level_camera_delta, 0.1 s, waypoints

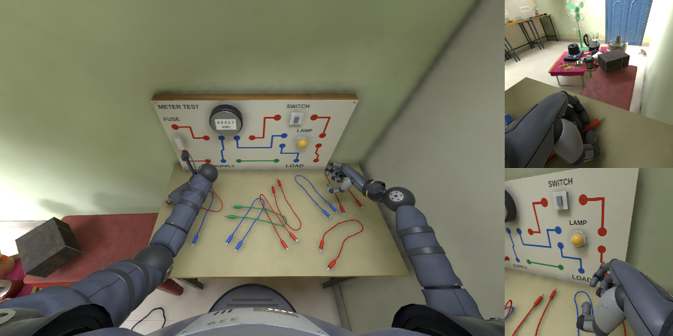R 272 573 394, -67 72 19, 0 -26 97, 17, tips 17 25 106, 17 69 108, 6 44 74, -10 40 66, -22 39 60. L -307 690 394, -34 88 34, 71 0 71, 9, tips 17 -29 107, 18 -63 108, 6 -43 74, -10 -40 66, -22 -39 59. Base. Head 0 52. Camera 694, 0 78 62, 100 0 0

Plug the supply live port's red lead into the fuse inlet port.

R500500500500500500501t500500500i499500500m500500499r500500501l500500500 L500509500500499500496t500499500i500505500m500500500r500500500l500500500 B500500500 E500500
